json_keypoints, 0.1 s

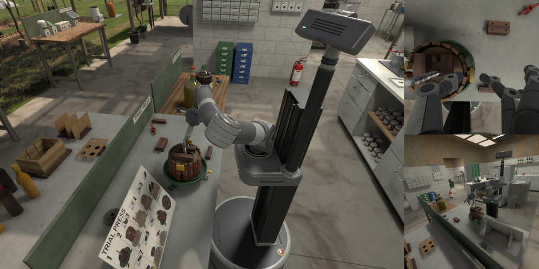R 419 -158 1002, 29 -8 -95, -17 -98 3, 35, tips 0 -30 176, 30 115 165, 0 28 178, -30 117 163. Base. Camera 370 878 1790, -2 -79 -61, -100 2 1
{"arm": {"points": [383.5, -148.1, 1116.2, 423.2, -130.9, 1001.0, 413.9, -185.0, 1002.8], "thumb": [0.0, -30.1, 175.7], "index": [30.3, 114.9, 164.6], "middle": [0.0, 28.1, 177.9], "ring": [-30.3, 117.3, 163.2]}, "base": [0.0, 0.0, 0.000]}

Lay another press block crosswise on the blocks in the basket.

{"arm": {"points": [388.6, -191.7, 1106.5, 434.0, -183.8, 992.4, 423.6, -237.4, 997.7], "index": [30.3, 123.9, 157.6], "middle": [0.0, 27.8, 177.8], "ring": [-30.3, 123.6, 158.1]}}
